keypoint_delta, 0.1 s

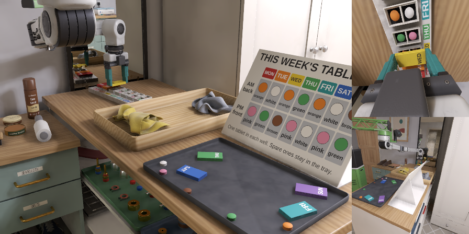R -252 394 1533, 0 100 -1, -74 0 -68, 69. Base. Camera 464, 0 34 94, 100 0 0

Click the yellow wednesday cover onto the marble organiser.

R500514501493499495507500508 B500500500
